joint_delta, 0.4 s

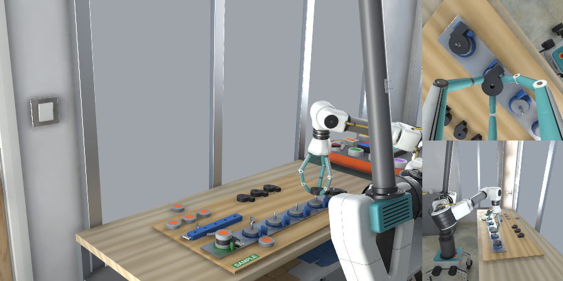R joints 113 70 -82 125 101 -104 -57, 526 -334 82, 4 -3 -100, -39 92 -5, 38, tips 0 -25 199, 21 13 199, -23 13 199. Torso joints 194. Base. Camera -555 967 742, 77 -58 -28, -60 -80 1

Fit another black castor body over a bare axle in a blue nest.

R470513492508480532477485t500512497i486491496m514490496 B500500500
